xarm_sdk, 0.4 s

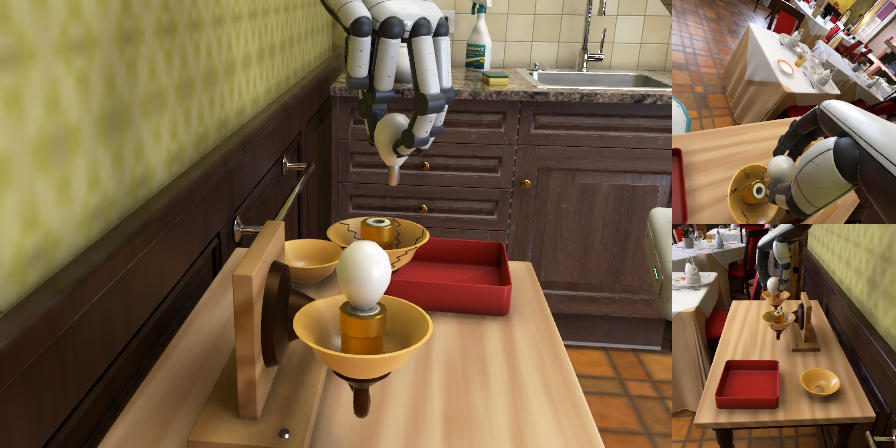R 507 403 263, 0 0 -100, -80 60 0, 35, tips 21 38 177, 34 94 178, 9 94 178, -15 60 80, -31 60 72. Camera 332 1119 413, 30 -90 -33, -95 -32 1
arm.set_servo_cartesian([506.9, 403.5, 263.0, -179.9, 0.1, -126.9])
arm.set_gripper_position(218)
arm.move_thumb(21.3, 37.6, 176.6)
arm.move_index(33.9, 93.5, 178.1)
arm.move_middle(8.6, 94.2, 177.9)
arm.move_ring(-14.5, 60.2, 79.5)
arm.move_little(-31.2, 59.7, 72.4)

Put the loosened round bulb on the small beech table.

arm.set_servo_cartesian([469.6, 389.5, 320.4, -179.7, 0.3, -156.4])
arm.set_gripper_position(126)
arm.move_thumb(23.3, 60.0, 170.6)
arm.move_index(32.3, 83.1, 175.4)
arm.move_middle(8.4, 83.8, 174.1)
arm.move_ring(-14.8, 60.6, 79.0)
arm.move_little(-30.6, 59.6, 72.4)
